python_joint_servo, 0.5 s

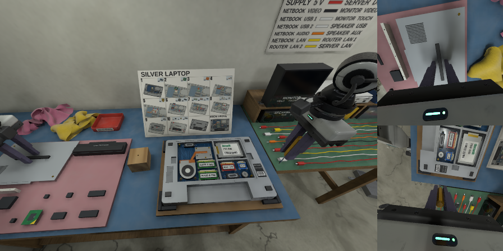R joints 122 65 -122 116 -79 83 133, 398 -316 964, 0 0 -100, 100 6 0, 17. L joints 90 69 -107 52 -79 77 -105, 454 632 856, 0 0 -100, 100 5 0, 28. Torso joints 362. Base. Head 0 45. Camera 151 0 1333, 71 0 -71, 0 -100 0
right.servo_j([2.137, 1.142, -2.122, 2.020, -1.380, 1.454, 2.317])
right.gripper.move(0.017)
left.servo_j([1.572, 1.196, -1.871, 0.901, -1.380, 1.337, -1.833])
left.gripper.move(0.028)
torso.move(0.362)
base.move(0.000, 0.000, 0.000)
head.move(-0.001, 0.785)

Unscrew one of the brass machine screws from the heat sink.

right.gripper.move(0.000)
left.servo_j([1.657, 1.222, -1.850, 0.947, -1.428, 1.426, -1.810])
